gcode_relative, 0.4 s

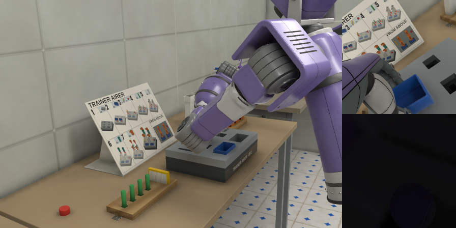R 528 -310 242, 0 0 -100, -26 97 0, 62, tips 15 8 125, 24 85 126, 6 85 126, -10 40 66. L 487 3 161, -5 -6 -100, -95 -29 7, 45, tips 15 -16 125, 23 -76 126, 6 -76 125, -10 -43 56. Base. Camera -437 885 563, 77 -58 -27, -62 -79 -4

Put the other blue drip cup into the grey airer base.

T1 G91 G1 X0.0 Y0.0 Z0.0 A0.0 B0.0 C0.0 S62.8
T2 G91 G1 X-30.3 Y-90.9 Z-0.8 A-0.1 B0.8 C2.2 S30.4
